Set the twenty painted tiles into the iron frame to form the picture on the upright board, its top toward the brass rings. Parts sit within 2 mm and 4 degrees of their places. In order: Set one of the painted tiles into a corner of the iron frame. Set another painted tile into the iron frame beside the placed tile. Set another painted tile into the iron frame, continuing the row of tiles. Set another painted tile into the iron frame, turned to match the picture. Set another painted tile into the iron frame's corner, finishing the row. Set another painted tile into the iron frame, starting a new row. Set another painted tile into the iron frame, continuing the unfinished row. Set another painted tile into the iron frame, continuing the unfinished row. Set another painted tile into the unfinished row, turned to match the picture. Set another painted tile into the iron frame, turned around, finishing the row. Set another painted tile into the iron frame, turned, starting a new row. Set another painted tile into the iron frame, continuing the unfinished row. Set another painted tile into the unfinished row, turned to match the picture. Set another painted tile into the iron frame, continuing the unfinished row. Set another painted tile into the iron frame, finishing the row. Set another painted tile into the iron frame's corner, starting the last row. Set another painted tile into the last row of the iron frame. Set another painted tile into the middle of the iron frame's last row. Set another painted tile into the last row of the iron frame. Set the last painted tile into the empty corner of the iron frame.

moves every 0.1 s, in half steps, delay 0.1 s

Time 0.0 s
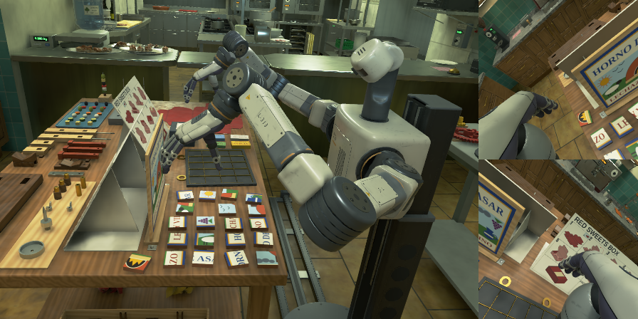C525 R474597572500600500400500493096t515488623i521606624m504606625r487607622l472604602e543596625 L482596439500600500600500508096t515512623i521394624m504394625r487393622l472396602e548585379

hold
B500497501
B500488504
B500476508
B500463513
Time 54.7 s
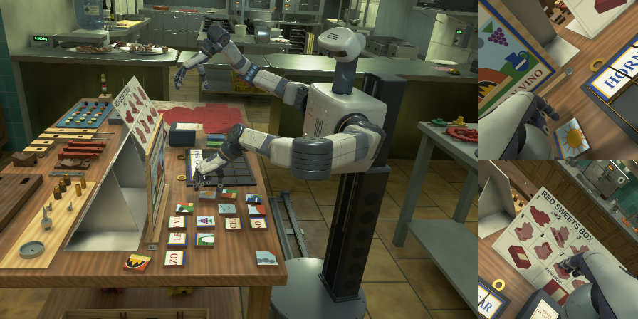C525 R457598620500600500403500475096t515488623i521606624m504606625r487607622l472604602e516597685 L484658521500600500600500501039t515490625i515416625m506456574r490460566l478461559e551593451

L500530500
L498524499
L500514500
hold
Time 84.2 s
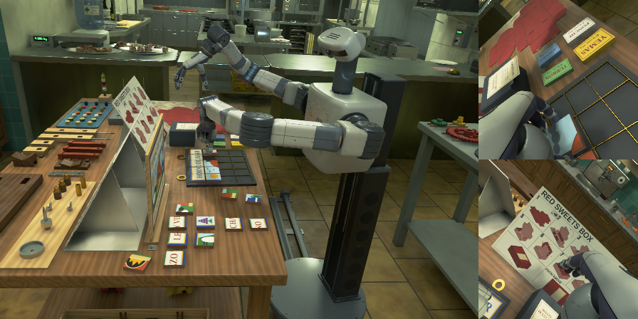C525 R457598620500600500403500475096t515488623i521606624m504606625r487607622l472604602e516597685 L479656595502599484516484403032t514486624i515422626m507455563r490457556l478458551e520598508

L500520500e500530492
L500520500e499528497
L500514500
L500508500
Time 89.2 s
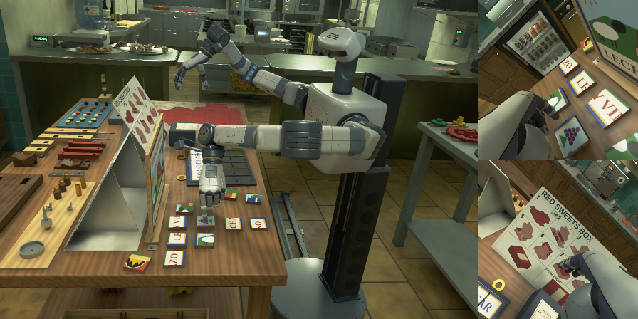C525 R457598620500600500403500475096t515488623i521606624m504606625r487607622l472604602e516597685 L486656484500600501492499600040t515491625i515415626m507456574r490460566l478461559e545585458

hold
hold
hold
L498512499
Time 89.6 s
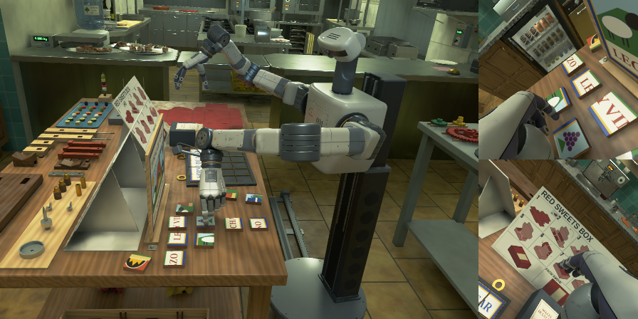C525 R457598620500600500403500475096t515488623i521606624m504606625r487607622l472604602e516597685 L486658482500600500487500599040t515491625i515415626m507456574r490460566l478461559e544586458

L498526499e494506505
L500530500
L500522500
L500512500
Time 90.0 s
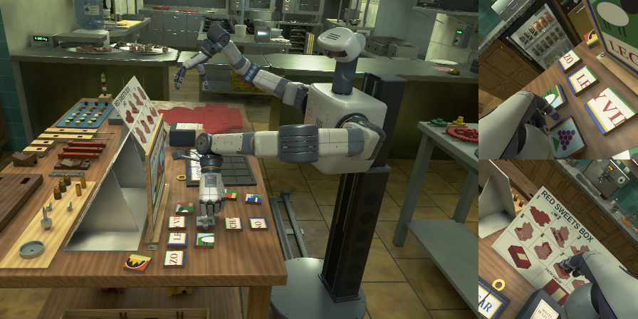C525 R457598620500600500403500475096t515488623i521606624m504606625r487607622l472604602e516597685 L486663482500600500488500599040t515491625i515415626m507456574r490460566l478461559e543587459

hold
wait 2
Lt500496500i500504500
hold
Lt500496500i500504500
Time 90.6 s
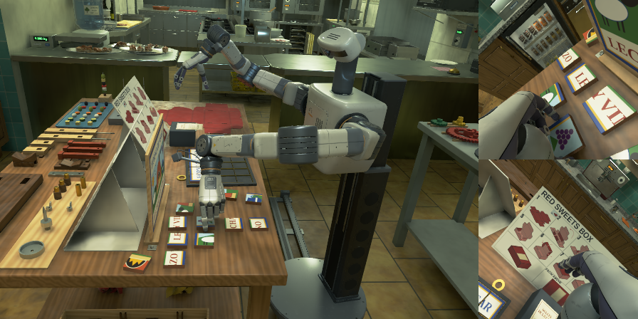C525 R457598620500600500403500475096t515488623i521606624m504606625r487607622l472604602e516597685 L486664482500600500488500599038t515489625i515417626m507456574r490460566l478461559e543588459

Lt500497500i500504500
Lt500497500i500505500
Lt500497500i500500499
Lt501494499i501507499
Lt502479496i502521496m500500497r500500497l501499498
Lt503467491i504534491
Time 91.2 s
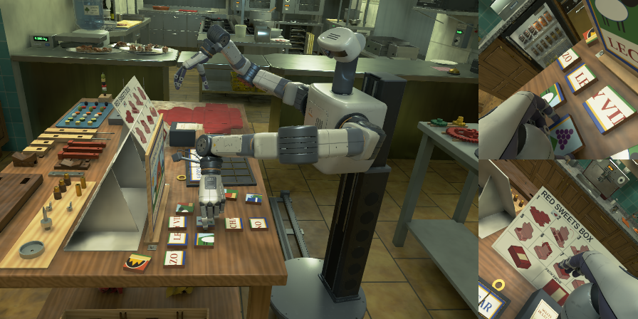C525 R457598620500600500403500475096t515488623i521606624m504606625r487607622l472604602e516597685 L486664482500600500488500599032t515486624i515420625m507456574r490460566l478461559e543588459

Lt503466491i504534490m500500497r500500497l501499497
L500494500t502469492i503532491m500500497r500500497
L500482500t501473494i502528493m500500497r500500497l500500498
L500466506501506498500t501478496i502524496m500500497r500500497l500500498
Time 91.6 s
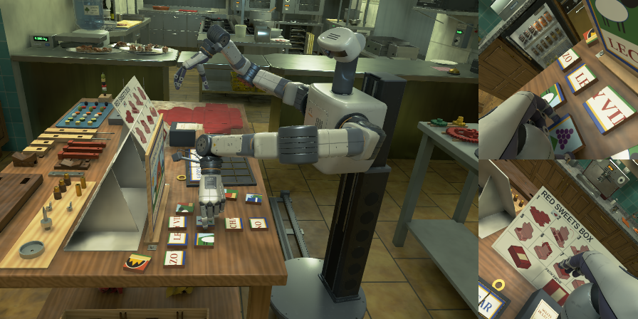C525 R457598620500600500403500475096t515488623i521606624m504606625r487607622l472604602e516597685 L486663482500600500488500599030t515484624i515422625m507456570r490459562l479460556e543588459

L499454516501514498500t501483497i503518497m500500497r500500497l500500498
L498450535502530501500t500488498i502514498m500500497l500499498
L495456555502546501500t500491499i501511499m500500497r500499497l500499498
L495468572502558501500t500492499i500509499m500500497l500499498e501472509
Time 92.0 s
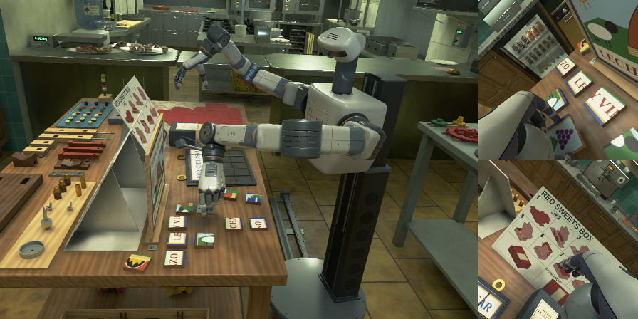C525 R457598620500600500403500475096t515488623i521606624m504606625r487607622l472604602e516597685 L485654487500600501503499600031t515485624i515422625m507456566r490460559l479460553e545584459

L495484584502564501500t501489499i501511499m500499498e493478517
L493494590503564499500t501485498i501515498m500499498r499499499l500499499e488484519
L494498592503562499500t501483498i502517498e485492521
L492498592503562499500t501482497i502517497e485494521
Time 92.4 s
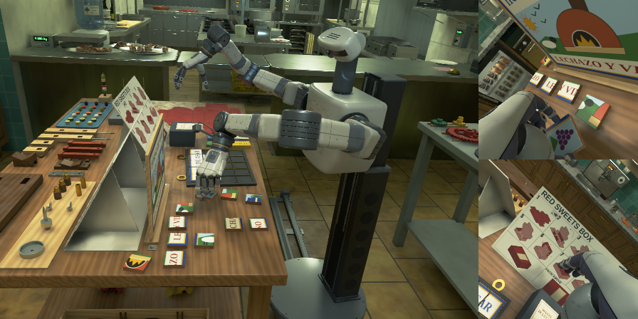C525 R457598620500600500403500475096t515488623i521606624m504606625r487607622l472604602e516597685 L484651505502600502546498589032t515486624i515422625m507455563r490458557l478458552e543580462

L493500590503562499500t501483498r500499499e486498519
L494500588503562499500t501484498i501515498e486498517
L496500589503562499500e483504520
L495500591503562499500t501485498i501514498e483502522
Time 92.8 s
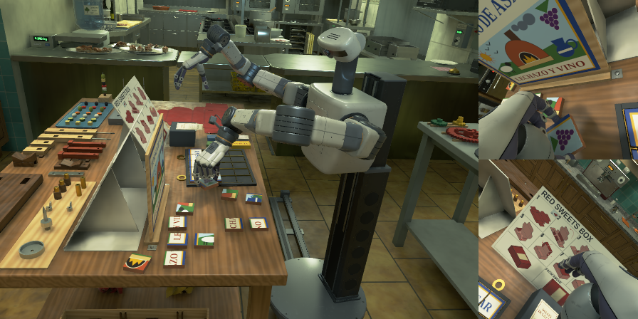C525 R457598620500600500403500475096t515488623i521606624m504606625r487607622l472604602e516597685 L483651523504600502580496560032t515486624i515422625m507455563r490457556l478458551e540579466

L493500590503562499500e483504522
L492500592503562499500t500486498i501514498e483504522
L492500592503562499500t501487498i501513498e479510527
L493498590503562499500e478510529
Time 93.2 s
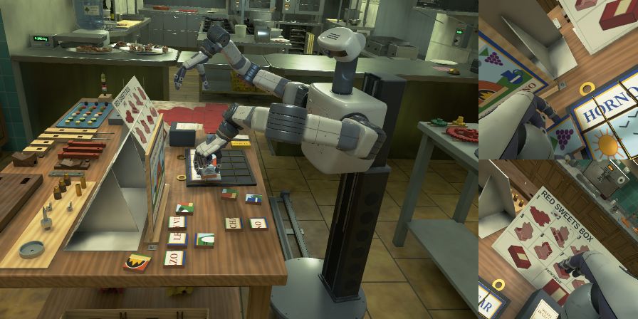C525 R457598620500600500403500475096t515488623i521606624m504606625r487607622l472604602e516597685 L482651542505600500598495519032t515485624i515422626m507455563r490457556l478458551e536580472

L493498590503562499500e478512531
L493500590501562498500e477514535
L493500590501562498500t501485498i502514498e475518538
L492500592501564498500e474520544
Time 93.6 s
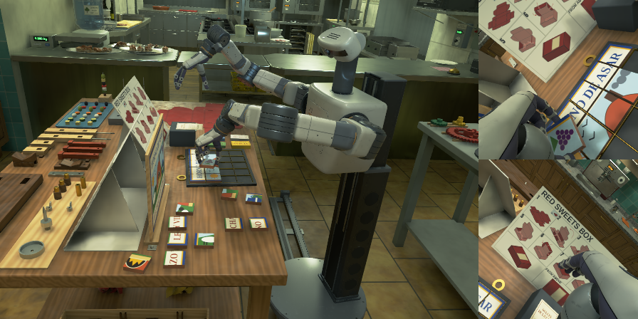C525 R457598620500600500403500475096t515488623i521606624m504606625r487607622l472604602e516597685 L480651561507600498597493475032t515486624i515422625m507455563r490457556l478458551e531582478

L493500590501562498500e474520549
L495500591501562498500
L495500591501562498500t501484498i501515498
L493500590501562498500
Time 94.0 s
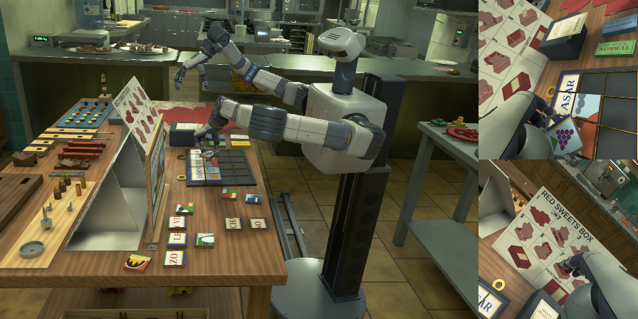C525 R457598620500600500403500475096t515488623i521606624m504606625r487607622l472604602e516597685 L479651580507600494576491435032t515486624i516422626m507455563r490457556l478458551e526586489

L493504590500562500500
L494510592500564500500e476568585
L495514591498562499500e484568593
L497520579498556499500
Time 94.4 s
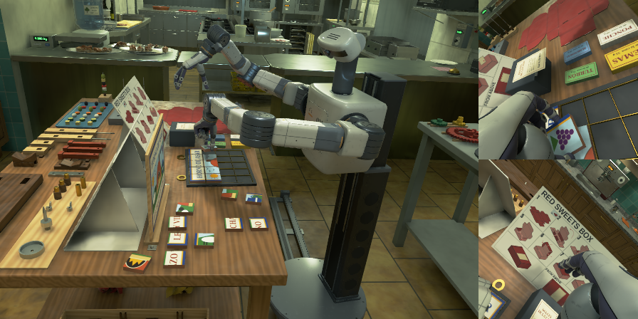C525 R457598620500600500403500475096t515488623i521606624m504606625r487607622l472604602e516597685 L478652599505600491540490409032t515485624i516422626m507455563r490457556l478458551e520597504

L498520554499540502500
L499516529499522502500
L499508510502510501500
L499502502
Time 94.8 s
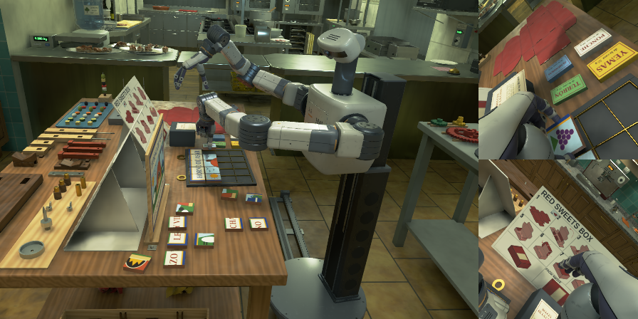C525 R457598620500600500403500475096t515488623i521606624m504606625r487607622l472604602e516597685 L477656609502599489516489402032t515485624i516422626m507455563r490457556l478458551e519605519

hold
hold
L500508500499498502500t501486498
L500516500501498503500
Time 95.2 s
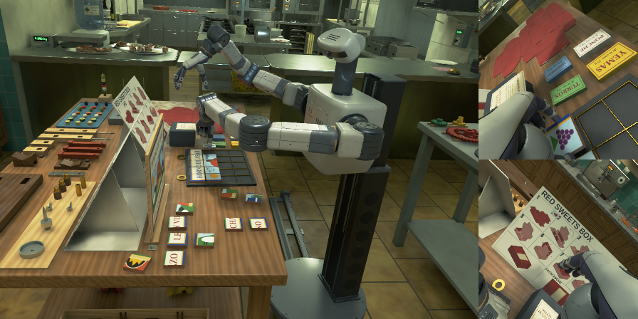C525 R457598620500600500403500475096t515488623i521606624m504606625r487607622l472604602e516597685 L477656609502599490516490402032t515485624i516422626m507455563r490457556l478458551e519606520

L499520497
L499518497
L500516500
L501510503
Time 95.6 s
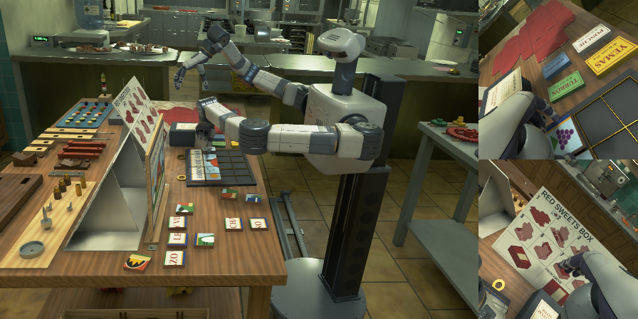C525 R457598620500600500403500475096t515488623i521606624m504606625r487607622l472604602e516597685 L477660609501600491516491402032t515485624i516422626m507455563r490457556l478458551e519608519

L500504500
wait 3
Lt501493499i500507499
Lt499500500i500501500
Lt500502500i500498500
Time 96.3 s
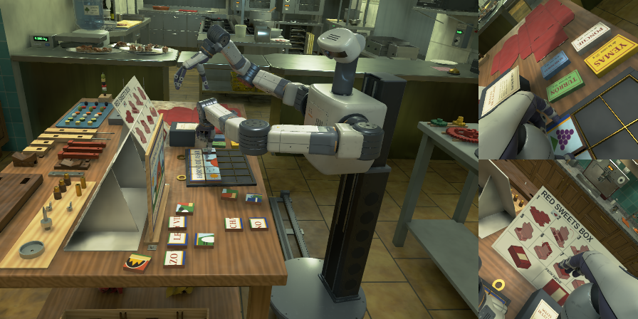C525 R457598620500600500403500475096t515488623i521606624m504606625r487607622l472604602e516597685 L477661609501600491516491402032t515485624i516422626m507455563r490457556l478458551e519609519

Lt500504500i500496500
Lt500505500i500494500m500501503r500501502l500501501
Lt500505500m500501506r500503503l501502505
Lt500502500i500498500r500502506l500501503
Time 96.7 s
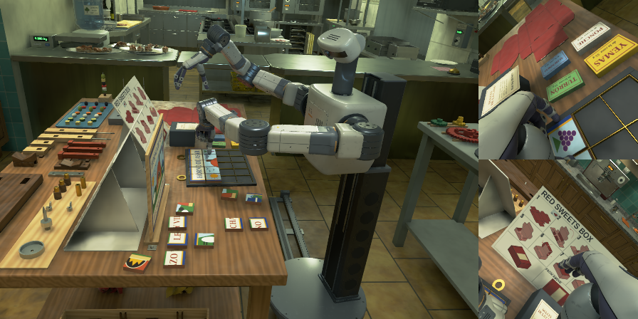C525 R457598620500600500403500475096t515488623i521606624m504606625r487607622l472604602e516597685 L477661609501600491516491402038t515489624i515417626m507456563r490458556l478458551e519609519

Lm500500506r500501504l501502504
L500494500m500500506l501502503
L500482500r500500502
L502470494r500500502l500500502
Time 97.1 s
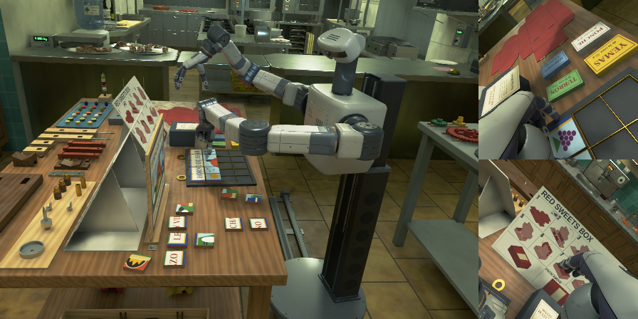C525 R457598620500600500403500475096t515488623i521606624m504606625r487607622l472604602e516597685 L477661609501600491516491402041t515491624i515415626m507457571r490460562l479461556e519609519

L502464482r500500502
L503466457r500500502l500500501e499478456
L505470430502502501500r500500502l500500501e504478426
L506478406r500500502
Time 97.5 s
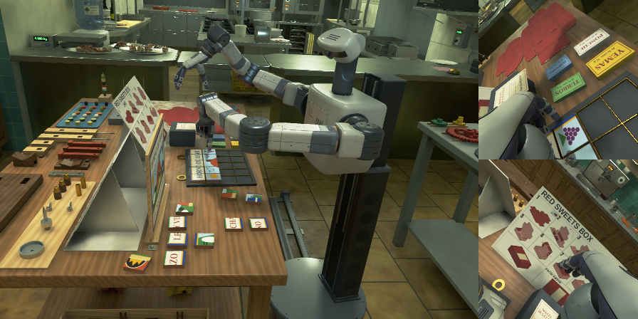C525 R457598620500600500403500475096t515488623i521606624m504606625r487607622l472604602e516597685 L477654605501600491516491402040t515491624i515415626m507456574r490460564l478461558e519605514

L507490391503502499500
L508496387503502499500
L508500385e528506398
L508500385500504500500e534504404
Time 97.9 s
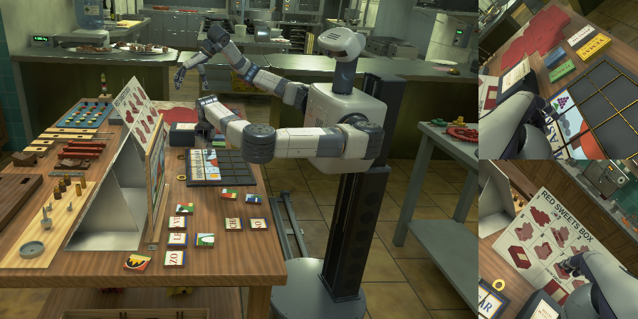C525 R457598620500600500403500475096t515488623i521606624m504606625r487607622l472604602e516597685 L479651584501600493515493401040t515491624i515415626m507456574r490460566l478461559e522605494

L506500385e539506409
L508500385503502499500e544514413
L506500385503502499500e546514420
L508500385e548510427
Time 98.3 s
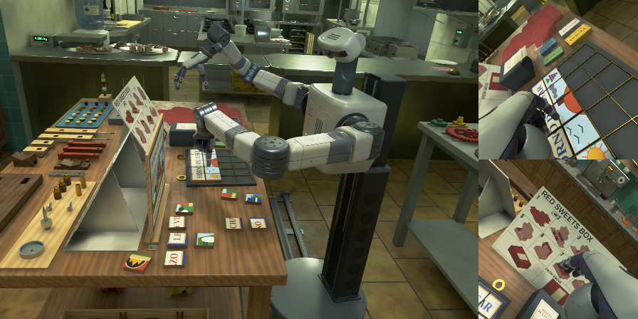C525 R457598620500600500403500475096t515488623i521606624m504606625r487607622l472604602e516597685 L480651560500600494513494401040t515491624i515415626m507456574r490460566l478461559e530607474

L508500387501502498500e554506429
L508500387503502499500e554506435
L506500385e554510441
L506500385500502500500e551506449
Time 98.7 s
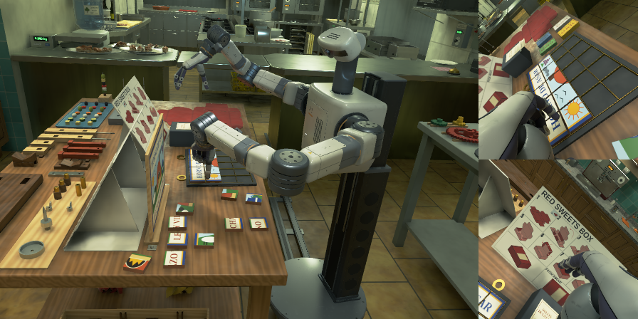C525 R458598620500600500403500475096t515488623i521606624m504606625r487607622l472604602e516597685 L482651536500600496512496401040t515491624i515415626m507456574r490460566l478461559e541608459

L508500385500502500500e550504455
L508500385503504499500e550506459
L508500387e549504463
L506500385e546502468
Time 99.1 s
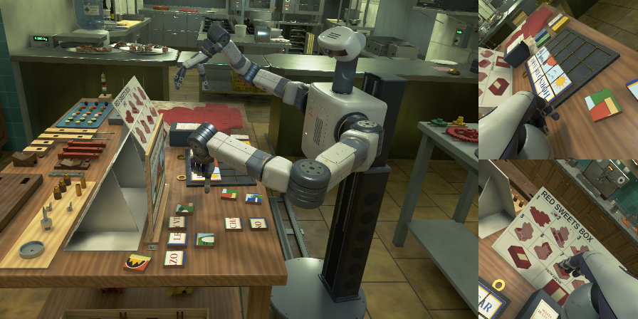C525 R457598620500600500403500475096t515488623i521606624m504606625r487607622l472604602e517596685 L484651513500600497510497401040t515491624i515415626m507456574r490460566l478461559e552610449

L506500387500502500500e542502473
L506502385502502501500e534496477
L508506385502502501500
L508510387
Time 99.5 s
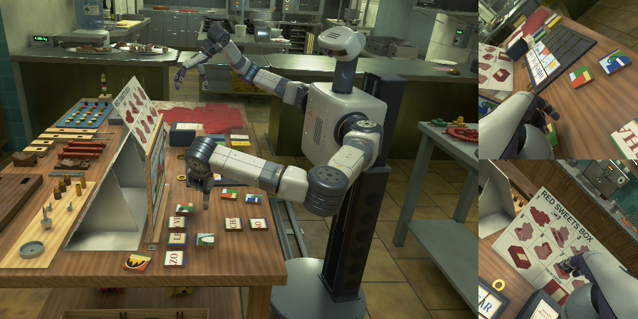C525 R457598620500600500403500475096t515488623i521606624m504606625r487607622l472604602e516596685 L485651489500600498509498400040t515491624i515415626m507456574r490460566l478461559e561610443

L508518387501502498500
L507526402501502498500
L505532430
L502526461500502500500
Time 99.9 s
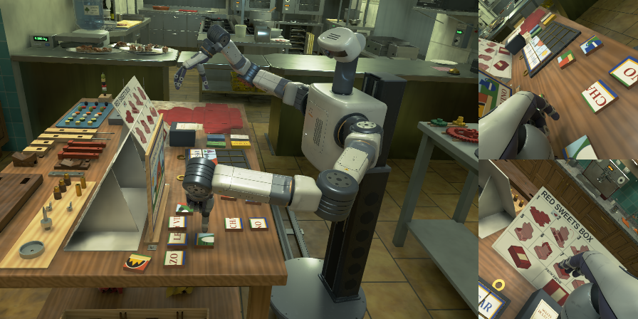C525 R457598620500600500403500475096t515488623i521606624m504606625r487607622l472604602e516597685 L487654466500600500508500400040t515491624i515415626m507456574r490460566l478461559e565612441

hold
L499502497
hold
hold
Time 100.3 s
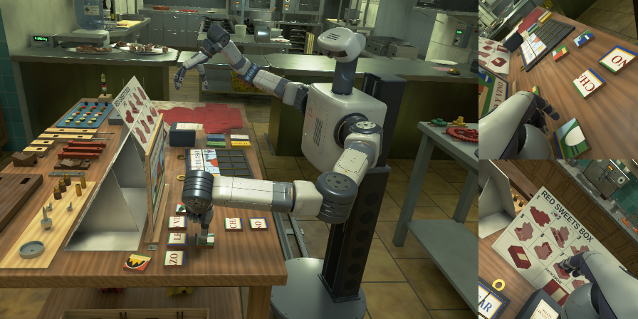C525 R457598620500600500403500475096t515488623i521606624m504606625r487607622l472604602e516597685 L487658461500600500507500400040t515491624i515415626m507456574r490460566l478461559e565613441

L500514500
L500528500
L500530500e502506501
L500524500
